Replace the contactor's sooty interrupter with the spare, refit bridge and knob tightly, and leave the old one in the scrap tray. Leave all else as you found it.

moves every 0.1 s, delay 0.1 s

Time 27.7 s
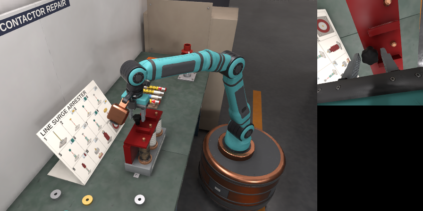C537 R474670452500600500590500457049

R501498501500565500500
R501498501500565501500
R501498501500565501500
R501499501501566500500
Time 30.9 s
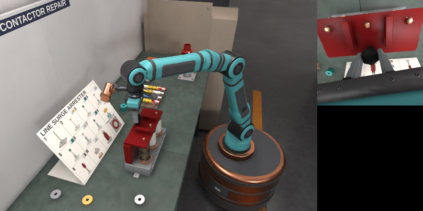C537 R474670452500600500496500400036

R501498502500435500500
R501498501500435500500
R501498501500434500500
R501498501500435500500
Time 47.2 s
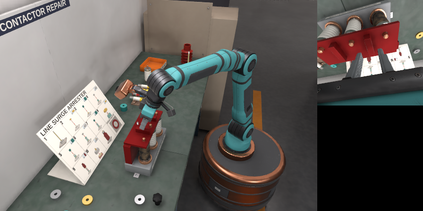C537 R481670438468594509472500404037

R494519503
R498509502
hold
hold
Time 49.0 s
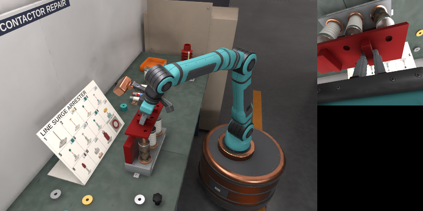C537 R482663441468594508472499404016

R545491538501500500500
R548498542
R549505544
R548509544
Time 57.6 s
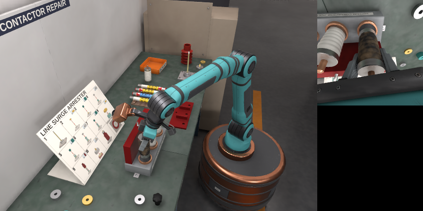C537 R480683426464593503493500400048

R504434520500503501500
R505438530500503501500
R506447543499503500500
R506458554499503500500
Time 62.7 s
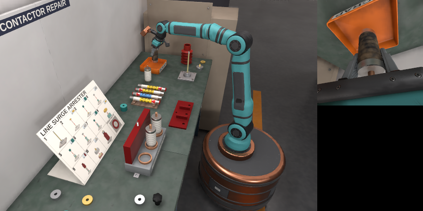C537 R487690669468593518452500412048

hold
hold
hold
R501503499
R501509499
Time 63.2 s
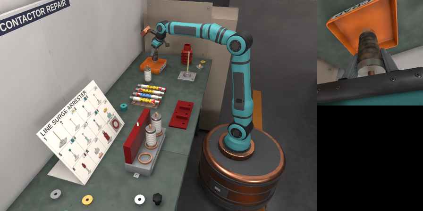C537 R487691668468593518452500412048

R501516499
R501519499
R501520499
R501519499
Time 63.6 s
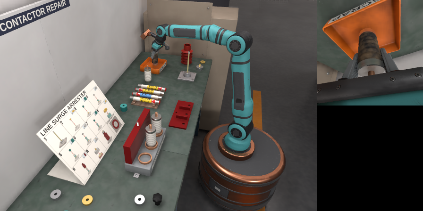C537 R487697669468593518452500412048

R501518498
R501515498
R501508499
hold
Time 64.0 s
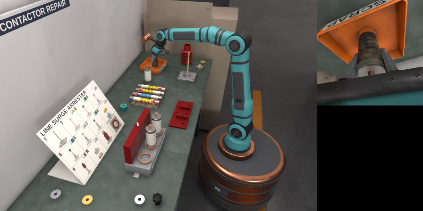C537 R487704668468593518452500412048

R501500499500500500500
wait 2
R501499499
R501499499500500500516
hold
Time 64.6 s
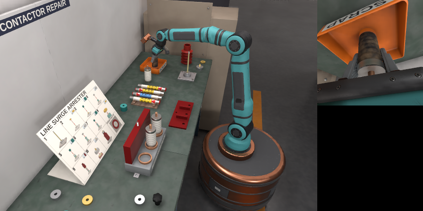C537 R487704668468593518452500412048

hold
hold
R501497499
R503492498
R506485497
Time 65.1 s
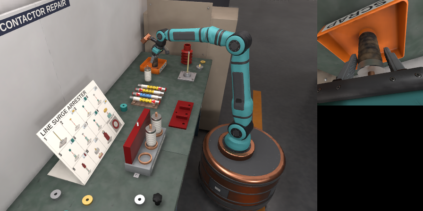C537 R487704668468593518452500412064

R510475495
R512467493
R513462488500499500500
R512460482500498500509
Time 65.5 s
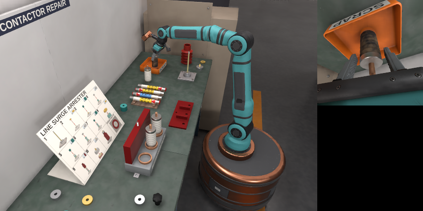C537 R490695667468593518452500412064

R509461469501497499500
R505463457502495498500
R501468447502494497500
R498474443501493498500
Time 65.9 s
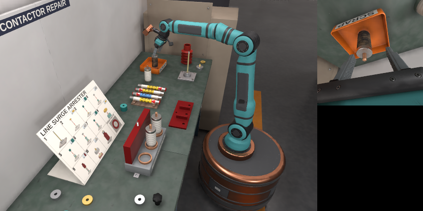C537 R493683657468593517455501411073

R495481440500493499500
R493486438499493500500
R490493437498493501500
R487500439497493501500
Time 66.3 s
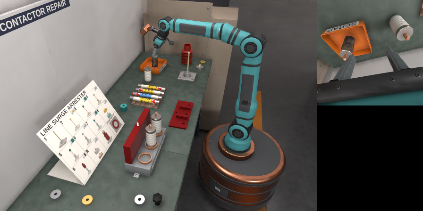C537 R491676636469594516463503407073

R485510448497494501500
R484518459498495501500
R487521475499496501500
R491518487499497501500
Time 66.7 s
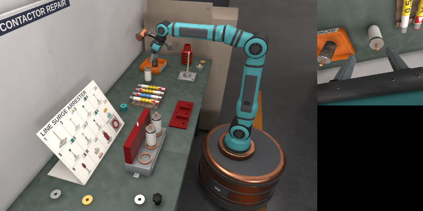C537 R486678617467594511470501405073

R496510495
hold
hold
hold
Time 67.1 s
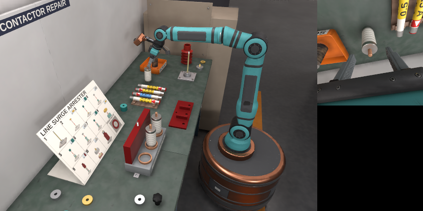C537 R483683613466594509473500404073

R498505501500500500495
R496513503
R491524505
R488532505
R487538505
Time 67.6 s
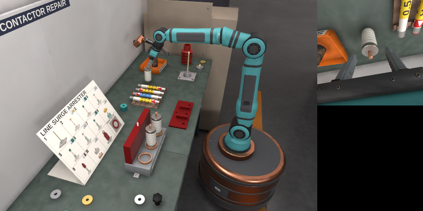C537 R481689615466594509473500404068

R487538504
R489532503
R492523502
R497511500
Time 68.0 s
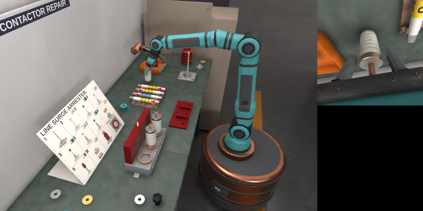C537 R477702616466594509473500404068

hold
hold
R501499499500500500460
R501499499500500500460
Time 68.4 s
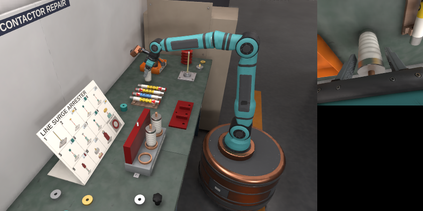C537 R476705616466594509473500404064

R501499500500500500460
R501499500500500500490
R501499500500500500490
R501499499500500500490
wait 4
R501492499
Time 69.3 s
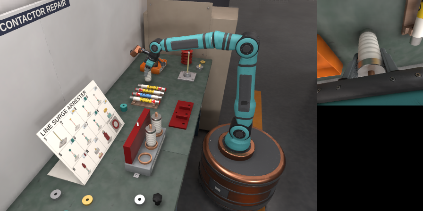C537 R476705616466594509473500404048

R501484498
R501471491
R501463480
R502459465501499501500
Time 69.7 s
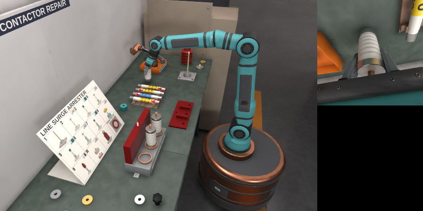C537 R475697614466594509473500404048

R503462453
R503466443500498501500
R503473440
R503476438499498500500
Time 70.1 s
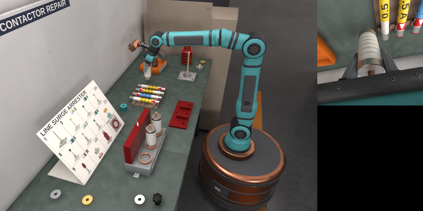C537 R476686595465593509474500403048

R504479437
R504480437500498500500
R505480437500498500500
R505481437500498500500
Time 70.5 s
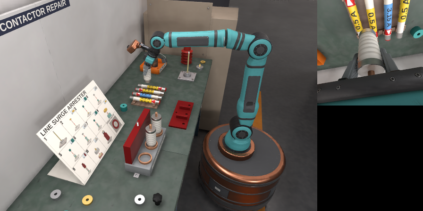C537 R477680575466593509476500403048

R505481436499498500500
R505482436499498500500
R505481437499498500500
R506481437500498500500
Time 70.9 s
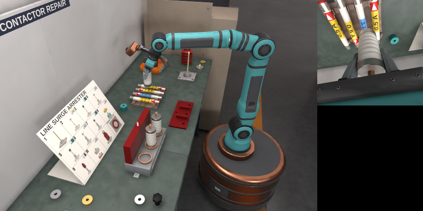C537 R479673549466594508478500402048

R506481437500497500500
R506481437
R506481437499498500500
R506481437499498500500
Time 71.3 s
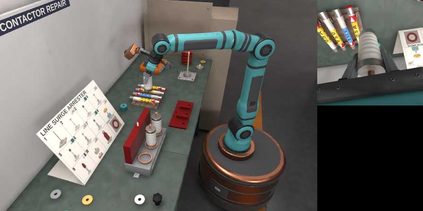C537 R481667529465594508481501402048

R506482437499498500500
R505483437499498500500
R505482437499498500500
R505483437499497500500
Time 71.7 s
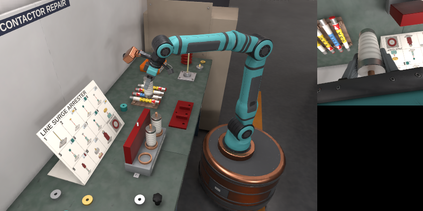C537 R483660503465594506483500401048

R504483437
R503484437500498500500
R502485436500498500500
R501487436500498500500
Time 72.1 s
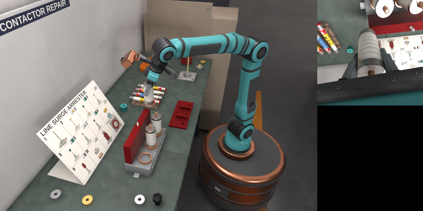C537 R484656483465594506486500401048

R500488436499498500500
R499490437499498500500
R498494437499498500500
R497501437500498500500
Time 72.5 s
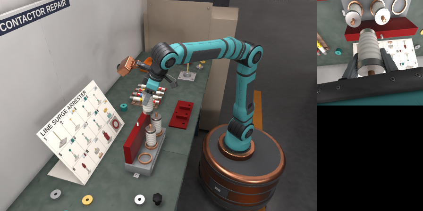C537 R484652459465594504488500401048

R496509439500498500500
R496521444
R496533451499498500500
R497544462
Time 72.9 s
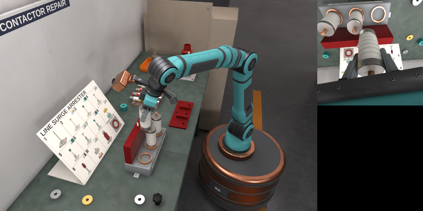C537 R481659434465594504490500400048

R498552473499498500500
R499555484
R500552491
R500541497500499500500
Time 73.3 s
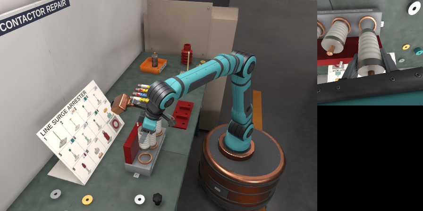C537 R481677426465594503492500400048

R501526500
R501512501
hold
hold
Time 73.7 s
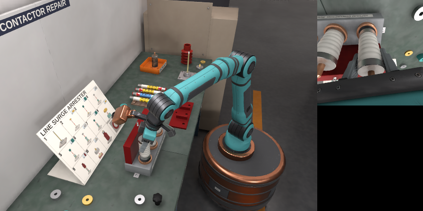C537 R480687426465594502493500400048

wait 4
R502497503
hold
R502497503
hold
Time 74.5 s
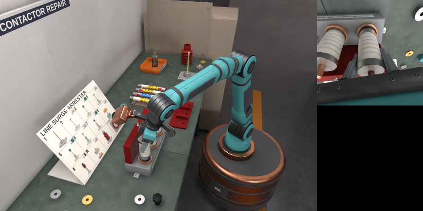C537 R481687426465594502493500400048

hold
R501500501
R500504501500500501500
R500507501
R501508501
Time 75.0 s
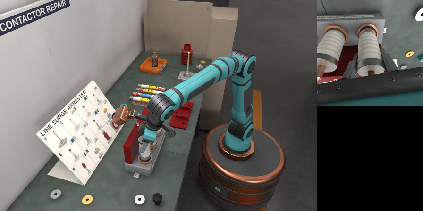C537 R480688426465594503493500400048

R502507501
R501507501
R501504501
hold
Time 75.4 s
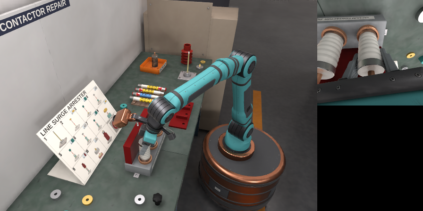C537 R480692426464593503493500400048

hold
hold
R501500501500500500517
hold
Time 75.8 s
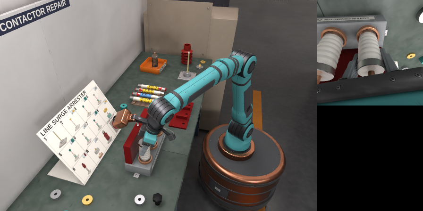C537 R480692426464593502493500400048

hold
hold
R501497501
R503492501
R506485500
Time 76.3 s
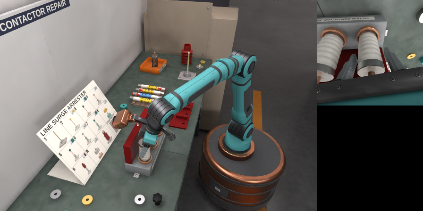C537 R480692426464593503493500400065

R510474500
R514466500
R518463503499500500500
R521463507498501499476
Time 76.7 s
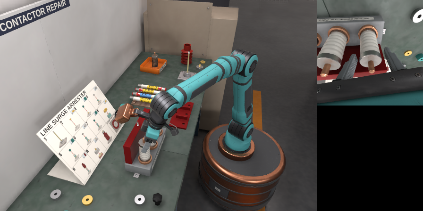C537 R484684426464593502493500400065

R528470517494501498500
R535478527491501497500
R540486537487500496500
R542494543486500495500
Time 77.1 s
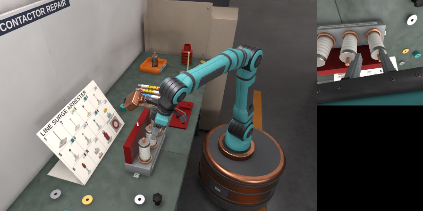C537 R496673434467594493492490401041

R540501546486501494500
R538506549489502495500
R535509551493503497500
R533512554498503498500
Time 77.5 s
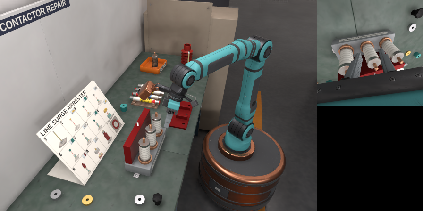C537 R508675449472594480489477403041

R530513556500503499500
R528515556501504499500
R526517557502505499500
R526519557504505500500
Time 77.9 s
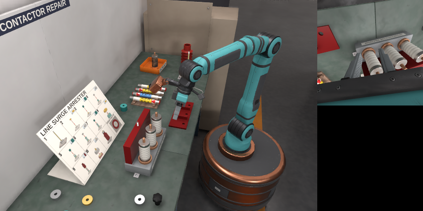C537 R519680469473594481484476404041

R525520558508505501500
R525521558512505502500
R523523558514505502500
R521526556515505502500
